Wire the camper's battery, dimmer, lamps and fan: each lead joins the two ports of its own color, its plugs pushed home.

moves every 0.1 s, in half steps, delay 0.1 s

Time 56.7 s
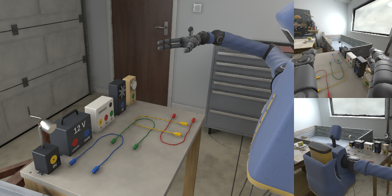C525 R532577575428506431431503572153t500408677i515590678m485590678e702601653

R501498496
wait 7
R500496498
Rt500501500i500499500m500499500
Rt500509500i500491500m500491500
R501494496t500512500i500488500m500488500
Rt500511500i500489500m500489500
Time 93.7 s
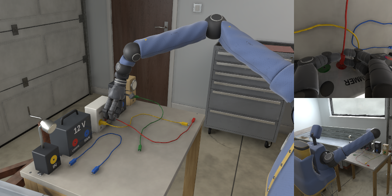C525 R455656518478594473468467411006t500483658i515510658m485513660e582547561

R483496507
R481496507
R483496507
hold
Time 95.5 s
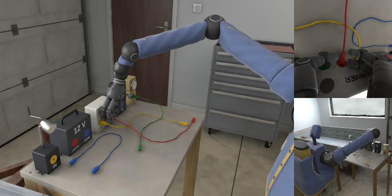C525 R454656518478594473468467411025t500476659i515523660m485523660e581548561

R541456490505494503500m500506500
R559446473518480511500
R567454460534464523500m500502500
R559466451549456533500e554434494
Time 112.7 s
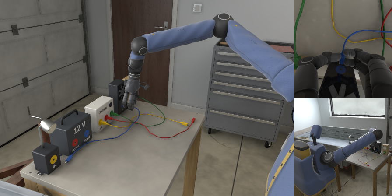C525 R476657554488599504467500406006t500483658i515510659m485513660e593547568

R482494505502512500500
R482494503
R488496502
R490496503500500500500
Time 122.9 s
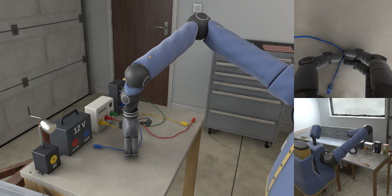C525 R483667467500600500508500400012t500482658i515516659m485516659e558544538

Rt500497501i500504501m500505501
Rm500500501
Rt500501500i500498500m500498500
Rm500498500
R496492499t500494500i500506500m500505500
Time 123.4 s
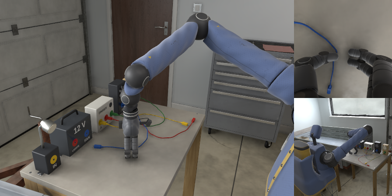C525 R483667467500600500508500400025t500476659i515523660m485523660e558544538

R482478503t500493500i500507500m500507500
R460464506500502502500
R433460510499508506500
R411462513500516510500e480494473
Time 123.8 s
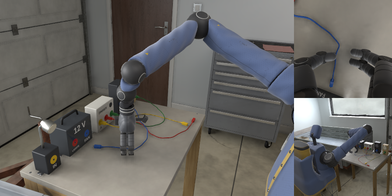C525 R478662468499600500507500400037t500470659i515529660m485529660e558542537

R401470517502520512500t500499500
R403476516502520512500
R413488515501518510500
R427494515501514508500
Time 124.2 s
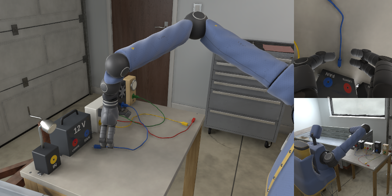C525 R457657471493600501493500400039t500469659i515530660m485530660e553542531

R445502510501508506500e479514479
R462502506
R482500501
hold
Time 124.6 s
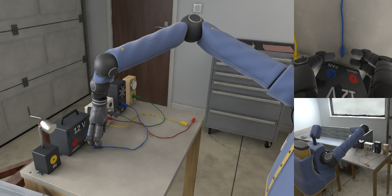C525 R447658474490600501488500401039t500469659i515530660m485530660e548544526

hold
R506516497500492502500t500503500i500497500m500497500
R508534497500486502500t500506500i500495500m500495500
R508544499500486500500i500495500m500495500
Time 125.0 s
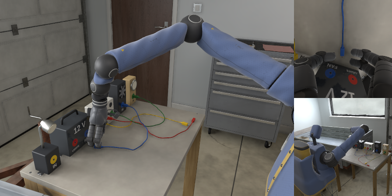C525 R447660474489599501492500400037t500470659i515529660m485529660e548545527

R506540497500492500500i500495500m500495500
R504528497t500502500i500495500m500495500
R502512498t500502500i500495500m500495500
R502502498t500503500i500495500m500495500
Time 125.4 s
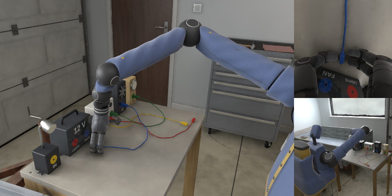C525 R448668474489599500497500400026t500475659i515523660m485523660e547549529

Rt500504500i500495500m500495500
Rt500504500i500495500m500495500
Rt500504500i500495501m500495500
Rt500504500i500495501m500495500
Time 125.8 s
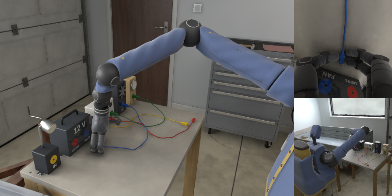C525 R448668473489599500497500400016t500479659i515517660m485517660e547550529

Rt500504500i500495501m500495500
Rt500504499i500495500m500495499
Rt500499499i500495500m500500499
Rt500508495i500494497m500493496
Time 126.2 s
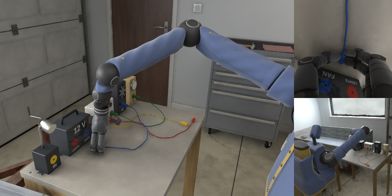C525 R448668473489599500497500400009t500482660i515512660m485513661e547550529

Rt500516490i500488493m500487492
Rt500522487i500484490m500482490
Rt500521487
R500494498m500482490
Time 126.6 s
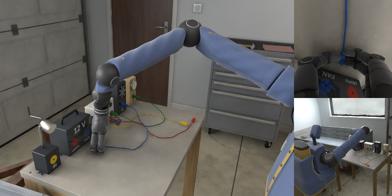C525 R448668474489599500497500400006t500483658i515510659m485513660e547550529

R498476502500502500500
R497456507500510500500e505480495
R494450511500530500500e500482490
R488458514500548498500e492496485
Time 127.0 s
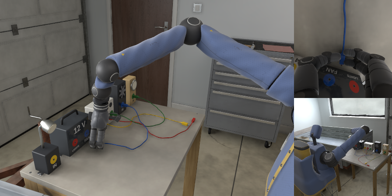C525 R447662475489599501491500400006t500483658i515510659m485513660e548548529

R480472515500542498500
R478480513500526498500
R487488508502512498500
R496492503502506500500
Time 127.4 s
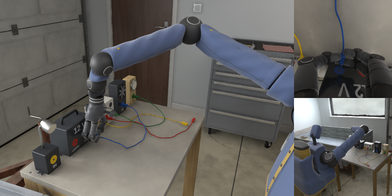C525 R444657478491600502467499405006t500483658i515510659m485513660e547546526

hold
hold
R494500503
R489500508
